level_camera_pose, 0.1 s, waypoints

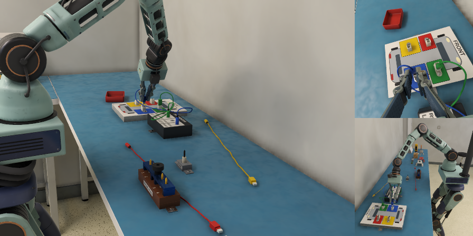R -120 388 1515, -22 81 54, 93 0 38, 13. Base. Camera 479, 1 30 95, 100 -2 0
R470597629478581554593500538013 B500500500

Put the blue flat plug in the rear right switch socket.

R470599629478581554593500538000
